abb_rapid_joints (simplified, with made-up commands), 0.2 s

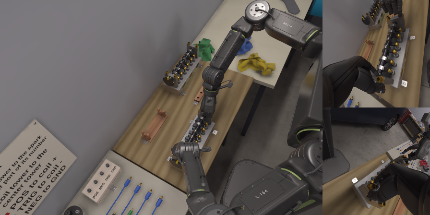R joints 95 26 -120 104 103 -41 -36, 421 -23 162, 5 -22 -97, -23 95 -22, 14, tips 13 20 105, 12 58 105, 5 37 61, -8 34 55, -18 33 50. L joints 98 63 -125 118 69 -41 23, 439 230 161, -17 14 -98, -75 62 22, 13, tips 13 -21 105, 13 -58 106, 6 -36 62, -8 -34 55, -18 -33 50. Torso joints 863. Base. Camera 275 560 1108, 33 -45 -83, -88 -46 -10
T_ROB_R: MoveAbsJ [95.0,25.7,-119.6,103.7,103.3,-41.3,-35.8], v10, fine, tool0;
T_ROB_R: g_MoveTo 14.1;
T_ROB_R: Set_thumb [12.6,20.5,104.5];
T_ROB_R: Set_index [12.3,57.8,105.3];
T_ROB_R: Set_middle [5.4,36.5,61.5];
T_ROB_R: Set_ring [-8.4,33.7,55.2];
T_ROB_R: Set_little [-18.3,32.6,49.7];
T_ROB_L: MoveAbsJ [97.9,63.2,-124.7,117.7,69.3,-40.7,22.7], v10, fine, tool0;
T_ROB_L: g_MoveTo 13.2;
T_ROB_L: Set_thumb [13.2,-21.3,104.9];
T_ROB_L: Set_index [13.0,-57.9,105.6];
T_ROB_L: Set_middle [5.7,-36.3,62.0];
T_ROB_L: Set_ring [-8.1,-33.8,54.9];
T_ROB_L: Set_little [-17.9,-33.2,49.8];
Set_torso [863.0];
Set_base [0.0,0.0,0.0];

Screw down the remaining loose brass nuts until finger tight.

T_ROB_R: MoveAbsJ [89.6,22.9,-112.3,96.1,112.9,-58.2,-74.6], v200, fine, tool0;
T_ROB_R: g_MoveTo 14.0;
T_ROB_R: Set_thumb [12.5,20.6,104.5];
T_ROB_R: Set_index [12.2,57.5,105.3];
T_ROB_R: Set_middle [5.3,36.6,62.3];
T_ROB_R: Set_ring [-8.4,33.7,55.4];
T_ROB_R: Set_little [-18.0,32.7,49.1];
T_ROB_L: MoveAbsJ [92.8,62.8,-119.1,122.7,50.6,-55.1,68.4], v150, fine, tool0;
T_ROB_L: Set_thumb [13.1,-21.4,105.0];
T_ROB_L: Set_index [13.0,-57.7,105.6];
T_ROB_L: Set_middle [5.7,-36.4,62.2];
T_ROB_L: Set_ring [-8.1,-33.6,55.7];
T_ROB_L: Set_little [-17.3,-33.3,49.2];
